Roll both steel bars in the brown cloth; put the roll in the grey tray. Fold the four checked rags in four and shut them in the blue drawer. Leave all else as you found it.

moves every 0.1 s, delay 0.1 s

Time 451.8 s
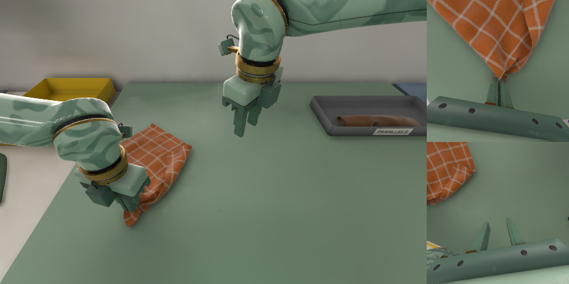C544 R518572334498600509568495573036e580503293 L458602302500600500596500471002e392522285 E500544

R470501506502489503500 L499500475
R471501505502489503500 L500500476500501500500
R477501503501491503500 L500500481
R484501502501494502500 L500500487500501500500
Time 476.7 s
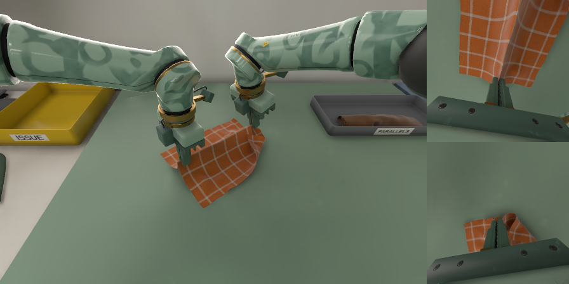C544 R532593365522596516559500420002e564520303 L485594330500600500559500419003e423518299 E500544

R500464496499498501500 L504463491500497500500
R500464496499497502500 L504464490500496500500
R498468498499494501500 L507468487500494500500
R496473499499490501500 L511472484500490500500
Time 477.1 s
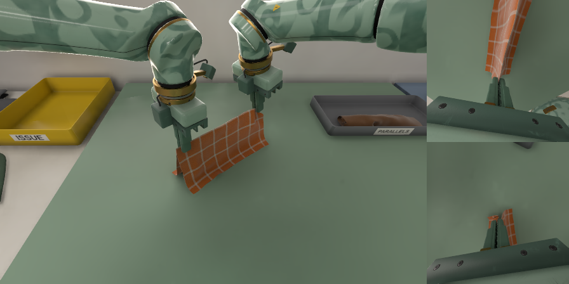C544 R532578364519597516563500423002e565513300 L486579326500600501563500423003e422510296 E500544

R494477499499487500500 L515477481499487500500
R494481499499485500500 L517481478499484500500
R492484499499483501500 L518484477500483500500
R491486498499483501500 L519485477500483500500
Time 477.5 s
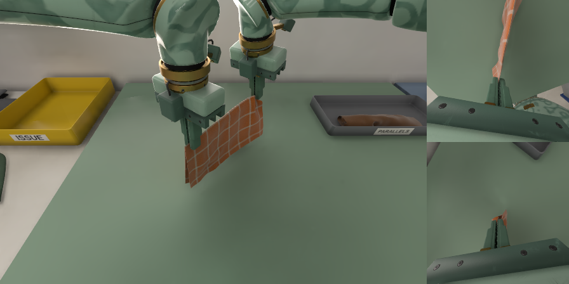C544 R529569364515597518578500437002e565508298 L493569318500600500578500437003e425504294 E500544

R491490497499483500500 L520488479500483500500
R491493496499483500500 L521492481500483500500
R490496496499483501500 L522497482500483500500
R490498495499483501500 L523500484500483500500
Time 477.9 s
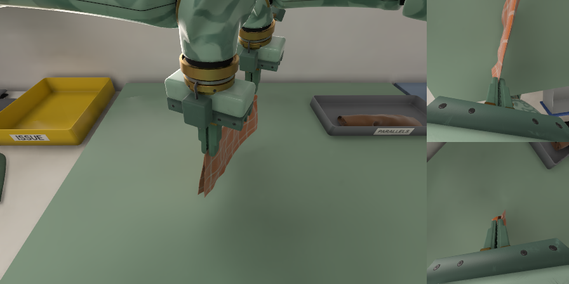C544 R525565362509598520591500459002e566506297 L502565310500600500591501459003e431501293 E500544

R491500494500483500500 L523501485500483499500
R490501494500483500500 L523502485500483499500
R489501494499483500500 L523502484500483500500
R490502494499483500500 L522502485500484500500
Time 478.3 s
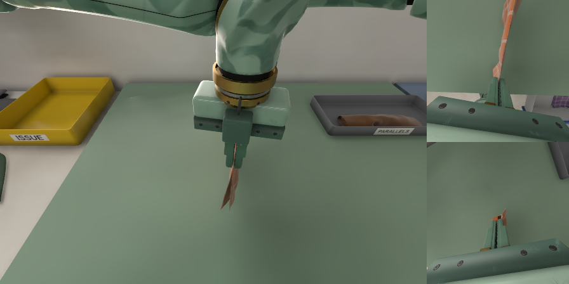C544 R521565360504598521599500483002e568505297 L512566303500600500599500483003e439500294 E500544

R492502494499486500500 L518502488500487500500
R494501495499491501500 L512501491499491499500
R497500498500496501500 L506500495499495499500
hold
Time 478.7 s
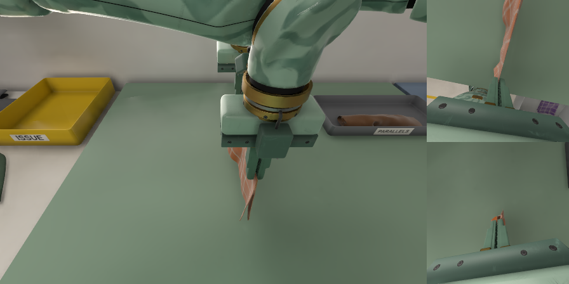C544 R518566358499598520600500501002e569506297 L518567299500600500600500501003e446501294 E500544

hold
hold
hold
R500499500500499499500
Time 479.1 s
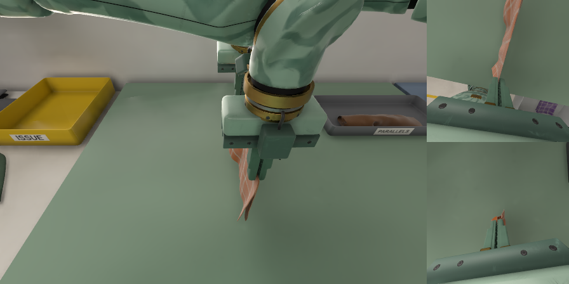C544 R518566358499598521600501501002e569506297 L518567299500600500600500501003e447501294 E500544

hold
hold
hold
hold
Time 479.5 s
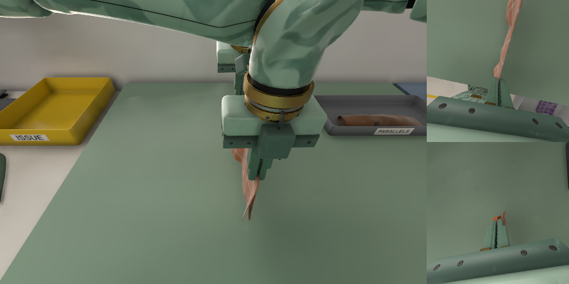C544 R518566358500598520600500502002e569506297 L518567299500600500600500501003e447501294 E500544

hold
hold
hold
hold
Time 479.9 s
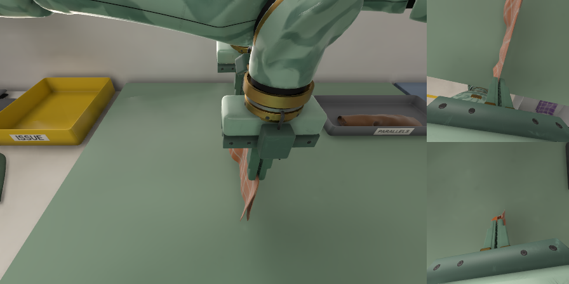C544 R518566358500598521600500502002e569506297 L518567299500600500600500501003e447501294 E500544

hold
hold
hold
R497505499 L498505499
R494511499 L494512499
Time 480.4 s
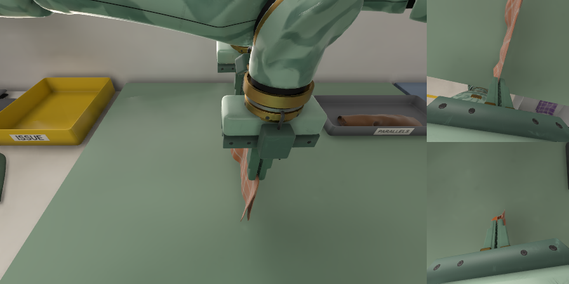C544 R518566358500598521600500502002e569506297 L518567299500600500600500501003e447501294 E500544

R489516499 L489518500
R485519499 L485520500
R482519499 L482519500
R480518499 L480518499e485504502
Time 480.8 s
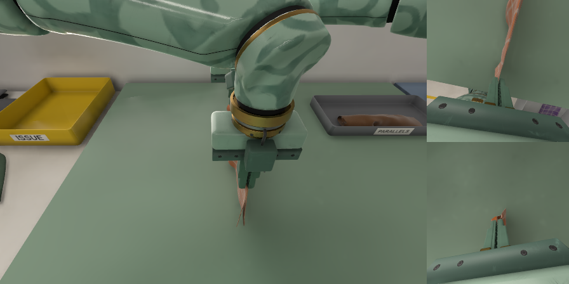C544 R514572358500598520600500502002e566509299 L514574299500600500600500501003e443504296 E500544

R479518499 L479518499e485505502
R479519499 L480518499
R480519499501500501500 L480519500
R481519499 L480519500
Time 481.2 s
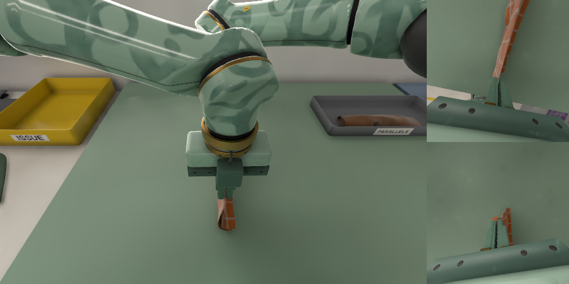C544 R505581358500598520600499502002e558515301 L506582299500600500600500501003e436507298 E500544

R481519499 L481519500
R481519499 L481519500
R481520499 L481519499
R481519499 L480519499
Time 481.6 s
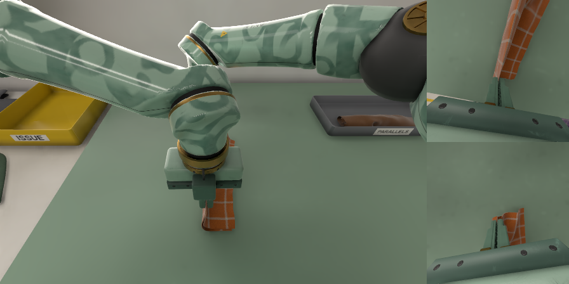C544 R497590358500598521600500501002e551521302 L498590299500600499600500501003e429511298 E500544

R480518498 L480519500
R479517498 L480518500
R479517499 L479517499
R479515499 L479515499
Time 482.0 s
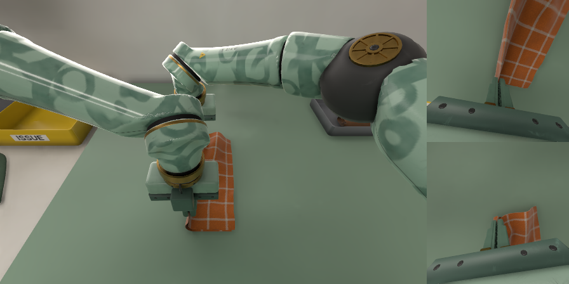C544 R489598358500598521600500501002e543528302 L489599299500600499600500501003e422516298 E500544

R482511499 L482511500
R486507499 L486507499
R490503499 L491503500
R493502499 L494502500501500501500
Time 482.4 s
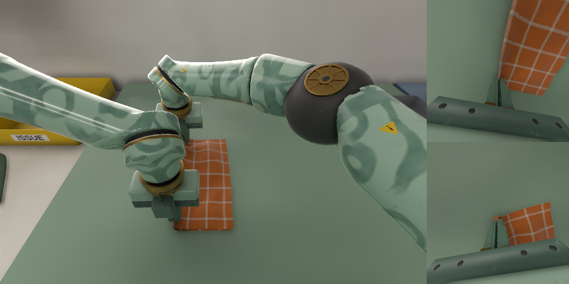C544 R481603358500598521600500501002e534534300 L481604299501600499600499501003e415518297 E500544

L496501500
L499500499
hold
hold
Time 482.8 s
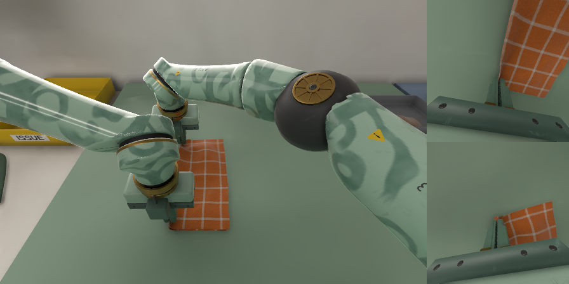C544 R479604358500598521600500501002e532535299 L479605299500600500600500501003e414518297 E500544

hold
R497499499500500500514 L497499500500500500513
R494498499 L494498500
R492498499 L493498499
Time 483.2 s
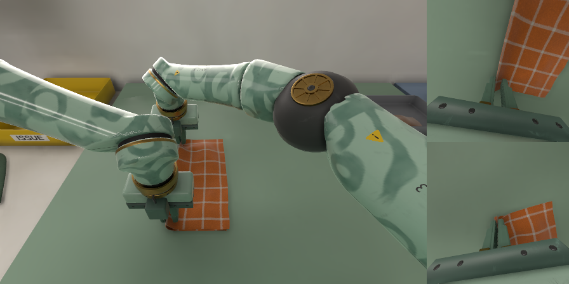C544 R478604358500598521600500501016e531536299 L479605299500600500600500501016e413518297 E500544

R493498499 L494498499
L496499499
hold
hold
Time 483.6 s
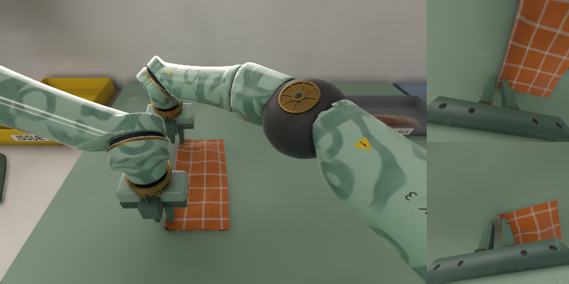C544 R476603358500598521600500501016e528537297 L476604299500600500600500501016e411518295 E500544

hold
R498492500 L499492499
R497485499 L497485499
R496482499 L496482499
R497483499 L497483499499500500500
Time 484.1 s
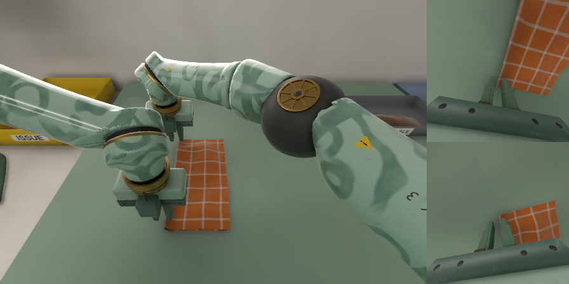C544 R476600358500598521600500501016e527535297 L476601299500600500600500501016e410516294 E500544

R498489499 L498489500
hold
hold
hold
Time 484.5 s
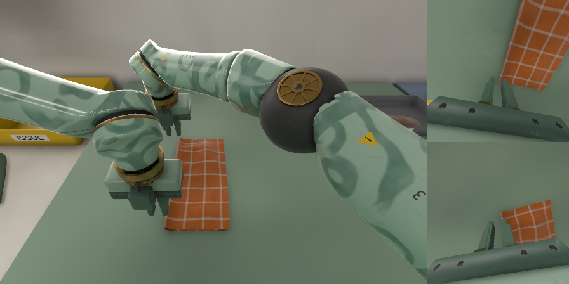C544 R475596358500598521600500501016e526533296 L475597299500600499600500501016e408514293 E500544

R504498498500496501540 L500498501500504499540
R509496497500491502540 L498496503501508498540e498496496
R515494495499487503540 L497494506501512498540
R518493492499484503519 L496492507501516498516
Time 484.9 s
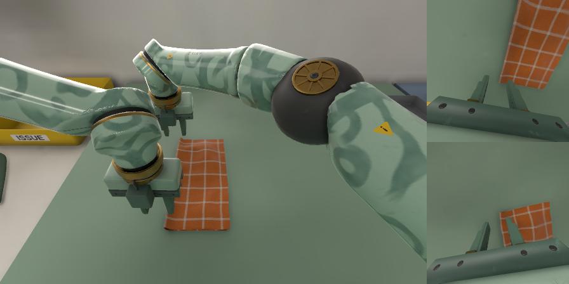C544 R476595357497598521600501507051e531531298 L475596300501600500600499496054e407513292 E500544

R518492490500483503500 L496492507501518498500
R518491490500482503500 L496492507501518498500
R518491490499482504500 L496492508501517498500
R519492491499482504500 L496493508501517498500
